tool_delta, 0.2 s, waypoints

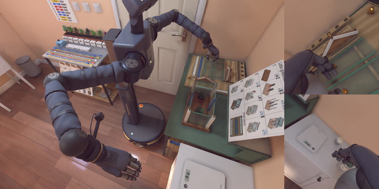R -113 555 111, 0 100 0, 96 0 -26, 96, tips 15 -12 123, 21 106 124, 4 106 125, -13 107 122, -28 104 102. L 546 791 966, 1 100 -1, -93 1 37, 25, tips 15 -27 124, 24 -67 125, 6 -67 126, -10 -40 66, -22 -39 59. Base. Camera 913, -6 79 61, 100 8 0

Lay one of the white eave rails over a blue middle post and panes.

R500500500t500500500i500500500r500500500 L490549509499500500499t500500500i500500500m500499500r500500500l500500500 B500500500
